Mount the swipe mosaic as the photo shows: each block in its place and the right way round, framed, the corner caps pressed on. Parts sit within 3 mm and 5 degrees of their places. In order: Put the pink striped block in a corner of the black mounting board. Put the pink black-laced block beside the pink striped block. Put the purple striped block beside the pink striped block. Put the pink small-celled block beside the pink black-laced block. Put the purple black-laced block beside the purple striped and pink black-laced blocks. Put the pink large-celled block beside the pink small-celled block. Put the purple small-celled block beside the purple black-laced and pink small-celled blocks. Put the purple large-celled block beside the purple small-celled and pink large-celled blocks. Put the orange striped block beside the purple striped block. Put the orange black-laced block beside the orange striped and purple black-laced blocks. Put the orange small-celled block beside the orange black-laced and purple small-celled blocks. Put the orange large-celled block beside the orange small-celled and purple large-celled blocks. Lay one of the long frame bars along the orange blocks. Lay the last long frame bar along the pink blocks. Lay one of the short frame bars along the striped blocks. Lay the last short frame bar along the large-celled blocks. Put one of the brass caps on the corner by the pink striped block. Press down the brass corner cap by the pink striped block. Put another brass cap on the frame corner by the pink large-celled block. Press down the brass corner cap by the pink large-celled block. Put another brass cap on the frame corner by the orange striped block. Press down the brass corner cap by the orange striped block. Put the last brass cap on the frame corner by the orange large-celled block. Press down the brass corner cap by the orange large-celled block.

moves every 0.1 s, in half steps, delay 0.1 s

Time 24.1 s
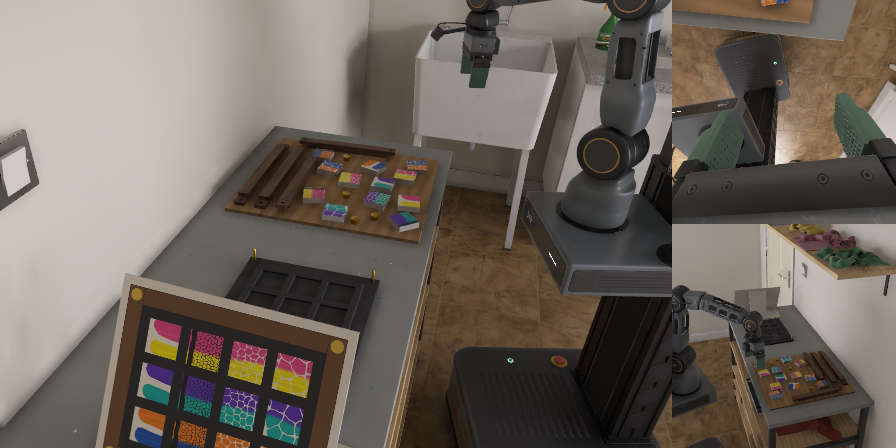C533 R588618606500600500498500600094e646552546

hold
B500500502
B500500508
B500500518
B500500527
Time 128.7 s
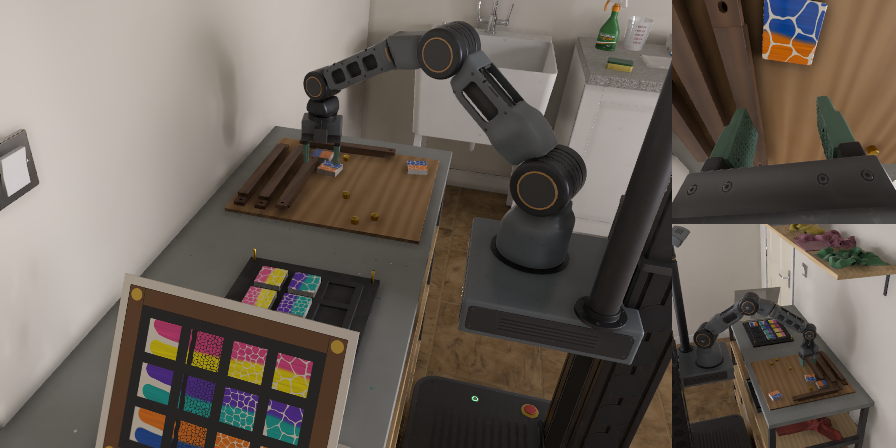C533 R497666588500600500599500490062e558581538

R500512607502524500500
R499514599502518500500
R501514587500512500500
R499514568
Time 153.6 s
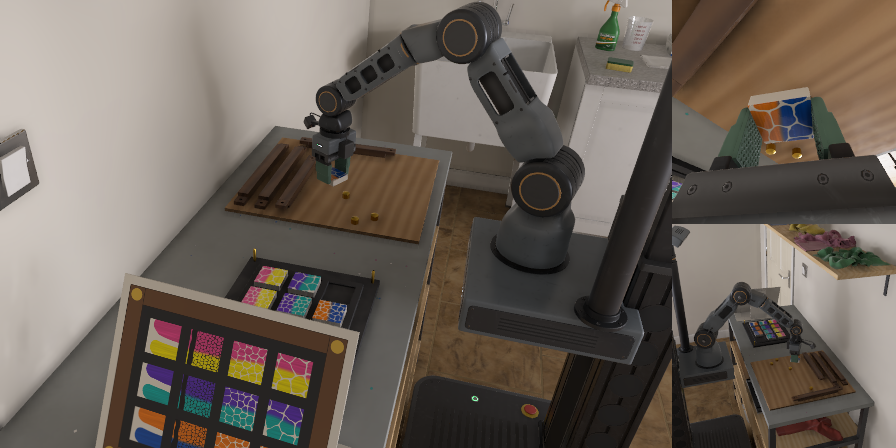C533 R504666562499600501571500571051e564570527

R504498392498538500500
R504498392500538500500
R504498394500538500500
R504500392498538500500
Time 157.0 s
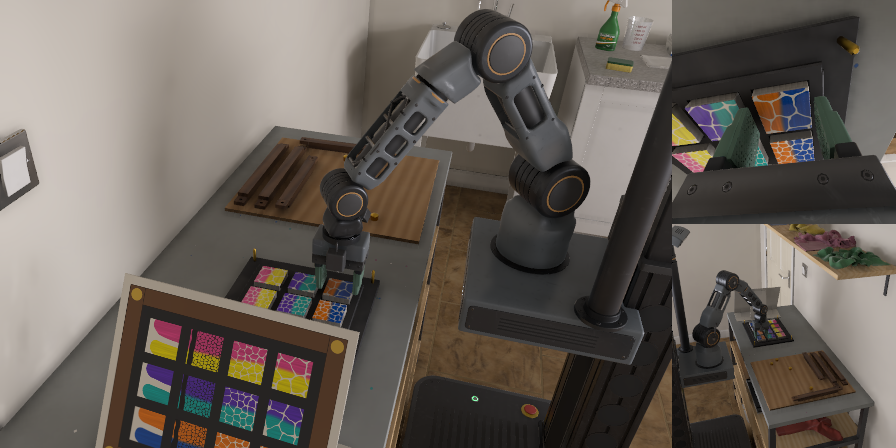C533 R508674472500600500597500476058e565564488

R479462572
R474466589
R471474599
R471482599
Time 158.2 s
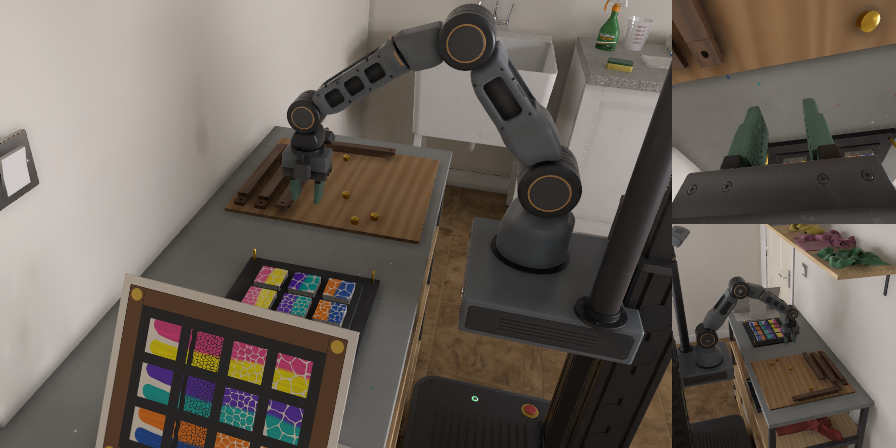C533 R489661533500600500597500476038e560568512

R471502603
R469504601
R469506601
R471508601
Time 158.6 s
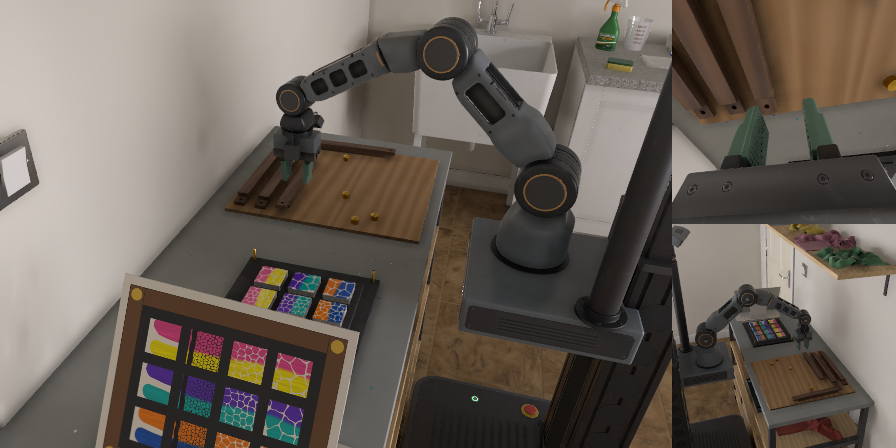C533 R483662555500600500597500476038e554576523

R471510601
R469512601
R472516593
R475518585
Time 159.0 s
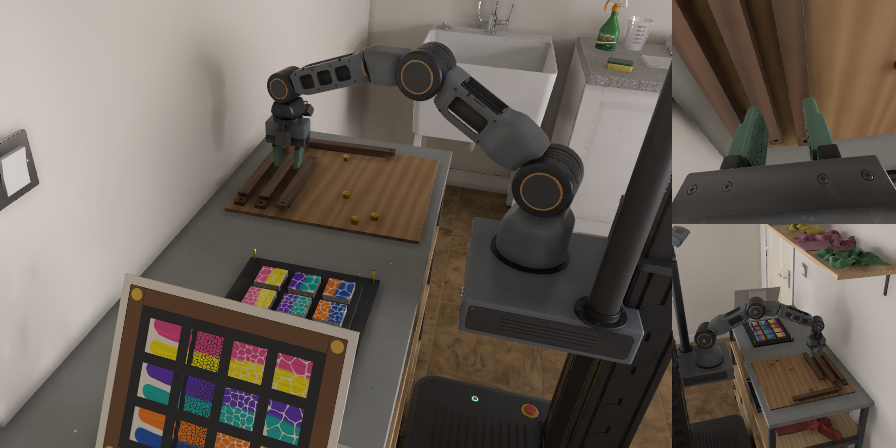C533 R476664577500600500597500476038e547590534

R480518564
R484516544
R491508521
hold
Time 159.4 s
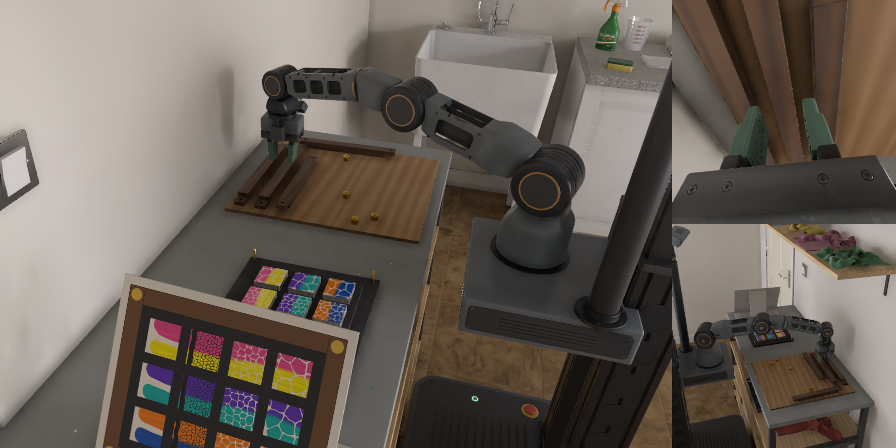C533 R473668590500600500597500476038e543611542

hold
hold
hold
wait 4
R500510500
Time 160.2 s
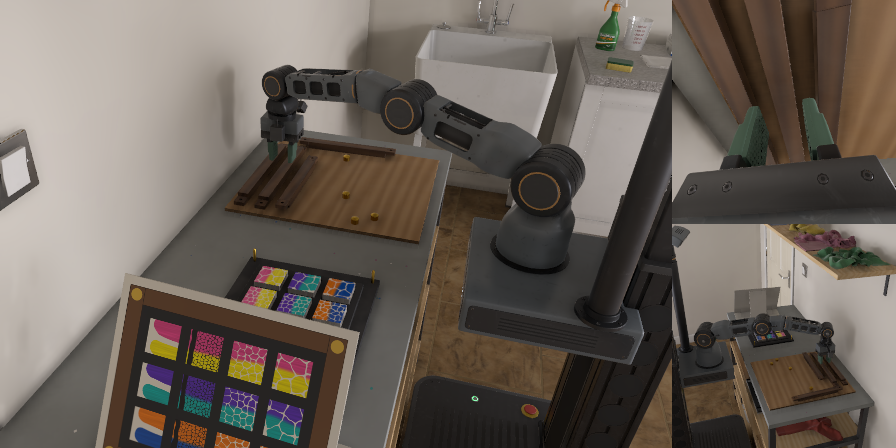C533 R472668590500600500597500476038e543612543

R500522500
R500532500
R500534500
R500534500
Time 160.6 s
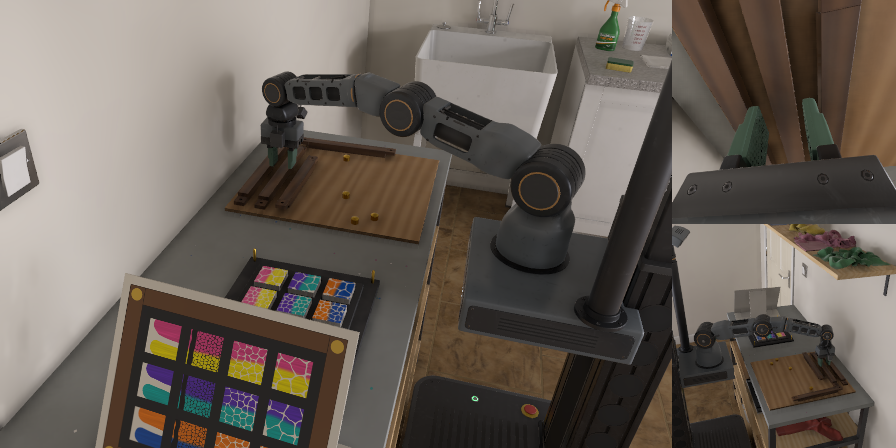C533 R472673590500600500597500476038e543614543

R500532500500500502462
R500522500
R500512500
hold
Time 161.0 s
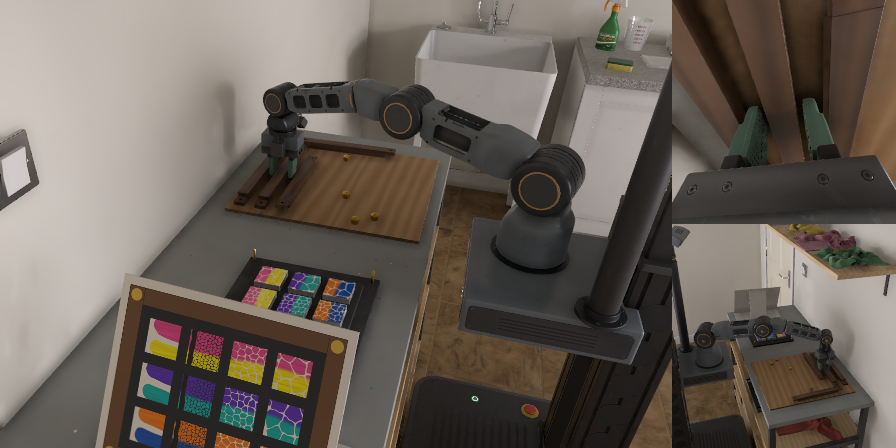C533 R472678590499600500597501476035e542615543

hold
hold
hold
hold
R500474500
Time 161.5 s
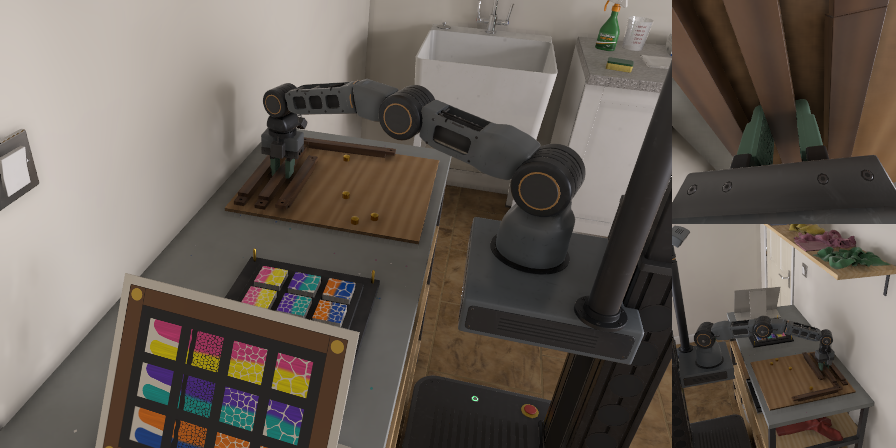C533 R472679590499600500597501476025e542616543

R501450496
R507438479500496500500
R514438457500486498500
R519444430500468498500
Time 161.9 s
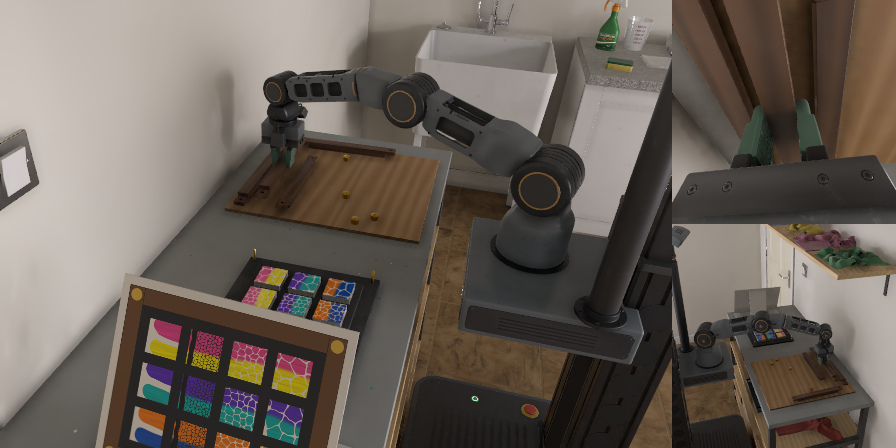C533 R473669587499600500598501478025e543608542

R524452410500452500500
R529464403500442500500
R528474405498438500500
R529480403498434498500
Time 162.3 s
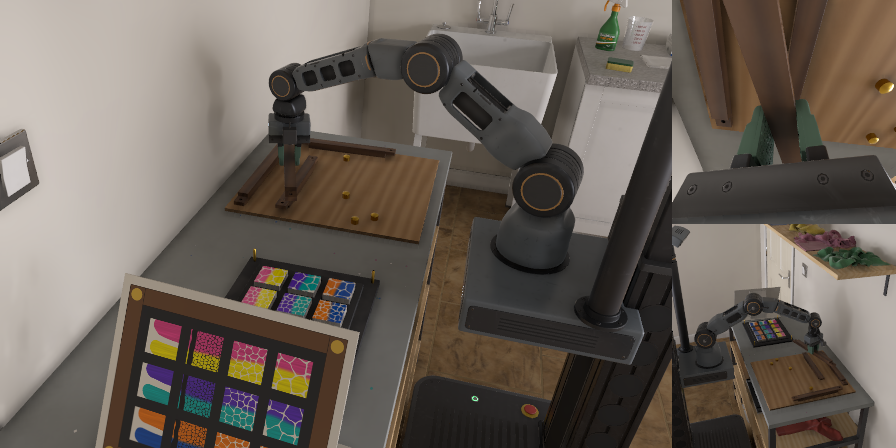C533 R479660568499600501599501515025e549586531

R529482403500434498500
R529484401500434500500
R527488403498436500500
R527492403498434498500
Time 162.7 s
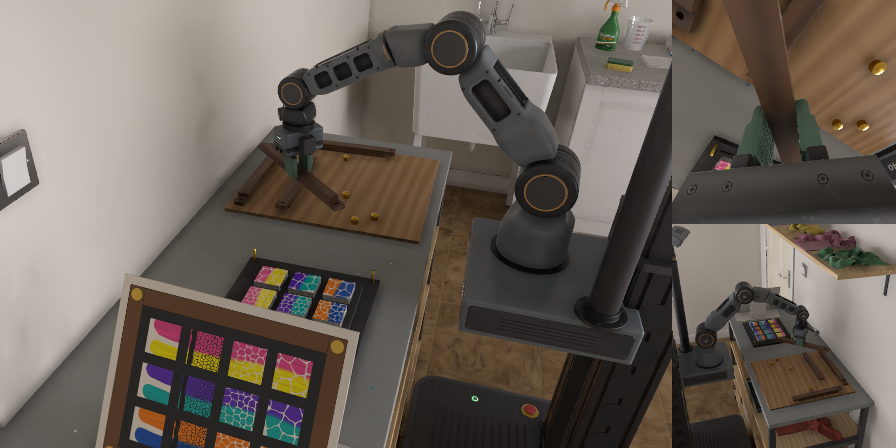C533 R485656547499600501579501561025e557573520

R527494403500434498500
R529494401500434500500
R527494403498436500500
R527498403498434500500
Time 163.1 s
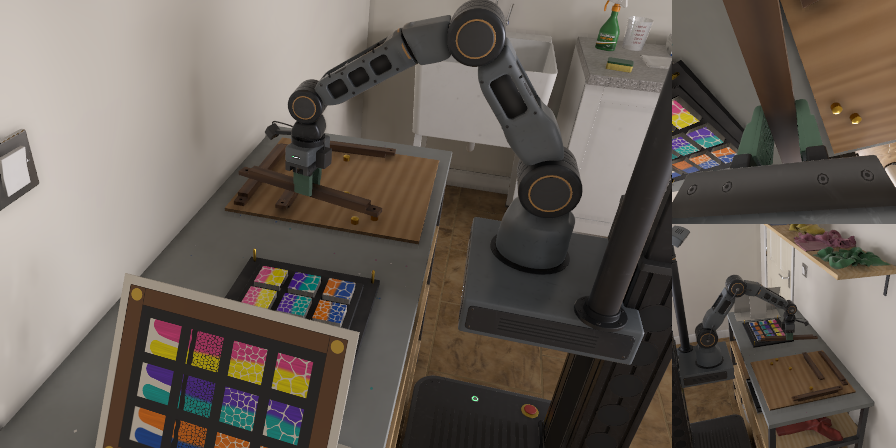C533 R491655525499600501540500591025e563565510

R527500403500434500500
R529500401500434500500
R527502403498436498500
R527506403498436498500
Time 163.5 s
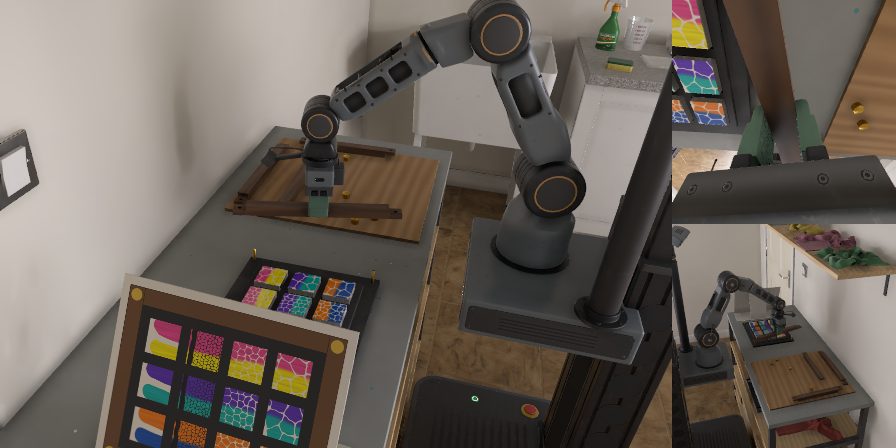C533 R497655504499600500491500600025e569561502

R527506403500436500500
R529508403500436500500
R529510403498436500500
R526512405498436500500
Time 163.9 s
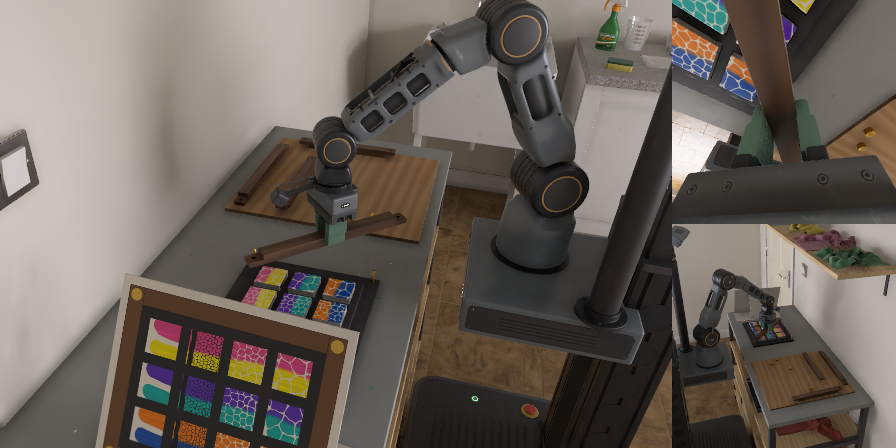C533 R504657482499600500445499583025e572559495

R526516405500436500500
R527520403500434500500
R527524403498436500500
R524528406498448500500
